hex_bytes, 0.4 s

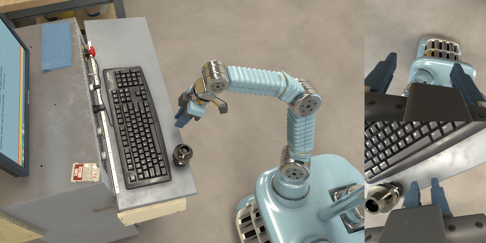R -4 985 506, -45 87 -17, -1 19 98, 22. L 206 988 -33, 0 100 0, -26 0 96, 94. Camera 1068, 0 89 45, 100 0 0

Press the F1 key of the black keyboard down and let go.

B2849299D8659B88F9C4F800800800800800800000
